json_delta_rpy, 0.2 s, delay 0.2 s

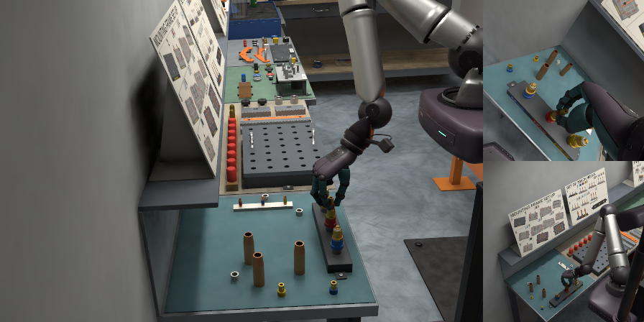R 389 42 106, 0 2 -100, 98 21 0, 9, tips 15 33 124, 24 56 125, 6 58 125, -9 41 57, -22 41 52. Base. Camera 651 1075 753, -5 -89 -45, -100 8 -6

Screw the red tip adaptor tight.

{"arm": {"position": {"x": -0.9, "y": 0.7, "z": -0.3}, "rotation": {"roll": -0.1, "pitch": -0.2, "yaw": -22.3}, "grip": 0.00}}
